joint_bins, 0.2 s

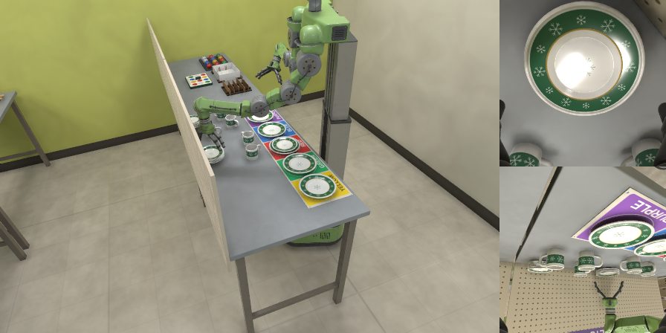R joints 81 0 75 17 141 162 -106, 263 -537 973, 41 53 -74, -79 62 0, 126, tips 18 -101 127, 18 102 128, -18 102 128, -18 -102 129. L joints -3 29 25 46 136 125 -70, 623 164 914, -2 0 -100, 87 -50 -2, 126, tips 18 85 140, 18 -85 140, -18 -85 140, -18 85 140. Torso joints 786. Base. Camera 303 1685 1919, 5 -79 -61, -100 -1 -7

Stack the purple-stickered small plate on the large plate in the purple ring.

128 128 128 128 128 128 128 255 128 128 128 128 128 128 128 128 128 128 128 128 128 130 122 126 133 119 132 255 128 128 128 128 128 128 128 128 128 128 128 128 128 128 128 128
